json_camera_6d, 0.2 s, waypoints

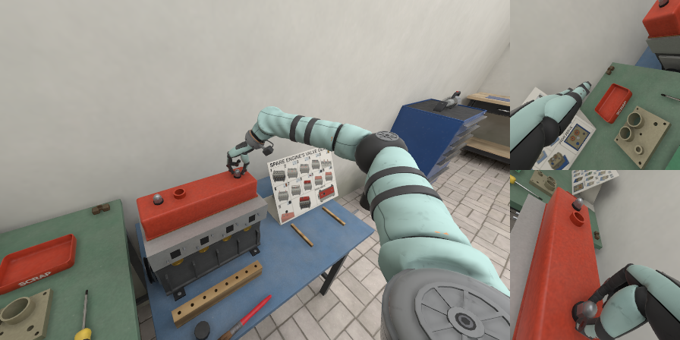R -59 6 655, -4 82 57, -100 -8 5, 11, tips 12 23 105, 13 56 105, 5 36 62. L -504 204 212, -5 83 56, 36 54 -76, 25, tips 46 -87 63, 22 -120 81, 4 -129 86. Base. Head -34 30. Camera 1420, 5 -83 -56
{"right": {"position": [-0.059, 0.006, 0.655], "rotation": [-0.085, 0.569, -0.818, -0.996, -0.079, 0.049], "gripper": 0.011, "thumb": [0.012, 0.023, 0.105], "index": [0.013, 0.056, 0.105], "middle": [0.005, 0.036, 0.062]}, "left": {"position": [-0.504, 0.204, 0.212], "rotation": [0.931, -0.160, 0.329, 0.362, 0.535, -0.763], "gripper": 0.025, "thumb": [0.046, -0.087, 0.063], "index": [0.022, -0.120, 0.081], "middle": [0.004, -0.129, 0.086]}, "base": [0.000, 0.000, 0.000], "head": [-0.585, 0.519]}

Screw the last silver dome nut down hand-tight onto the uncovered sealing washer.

{"right": {"position": [-0.060, 0.007, 0.655], "rotation": [0.046, 0.568, -0.822, -0.997, -0.019, -0.069], "gripper": 0.008, "thumb": [0.012, 0.026, 0.104], "index": [0.013, 0.053, 0.104], "middle": [0.005, 0.037, 0.062]}, "left": {"position": [-0.504, 0.204, 0.212], "rotation": [0.931, -0.160, 0.329, 0.362, 0.535, -0.764], "gripper": 0.024, "thumb": [0.047, -0.087, 0.063], "index": [0.022, -0.120, 0.081], "middle": [0.004, -0.129, 0.086]}, "base": [0.000, 0.000, 0.000], "head": [-0.586, 0.519]}
